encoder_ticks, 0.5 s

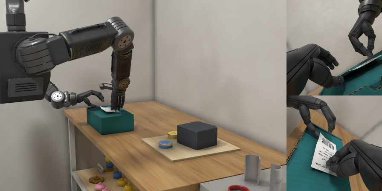R joints 106 -6 -138 82 15 3 112, 494 163 101, -4 17 -98, 41 90 14, 0, tips 12 42 100, 22 41 105, 3 38 103, -11 42 102, -24 44 92. L joints 46 79 -97 121 106 52 -32, 465 261 111, 74 -32 -59, -61 4 -79, 25, tips 12 -20 105, 17 -57 106, 3 -58 106, -10 -58 102, -23 -60 92. Torso joints 746. Base. Camera -186 -1322 464, 48 86 -18, 87 -49 -1
3260,1977,478,2986,2216,2083,3323,0,12,42,100,22,41,105,3,38,103,-11,42,102,-24,44,92,2570,2944,948,3426,3250,2636,1679,25,12,-20,105,17,-57,106,3,-58,106,-10,-58,102,-23,-60,92,746,0,0,2048

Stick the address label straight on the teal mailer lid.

3235,1958,473,2949,2217,2089,3321,0,7,36,102,22,42,106,3,41,105,-11,42,102,-23,44,92,2570,2945,948,3427,3249,2635,1680,24,12,-20,105,17,-57,106,3,-58,106,-10,-58,102,-23,-60,91,746,0,0,2048
